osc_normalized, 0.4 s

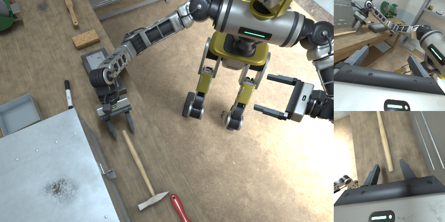R 561 -364 42, 47 43 -77, 68 -74 0, 56. L 364 59 216, -22 -93 -29, -98 20 9, 110. Camera 803 -144 821, -42 -10 -90, -29 96 3

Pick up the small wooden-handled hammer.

[0.012, 0.021, -0.148, 0.001, -0.001, 0.036, -0.02, 0.000, 0.000, 0.000, 0.000, 0.000, 0.000, -1.00]
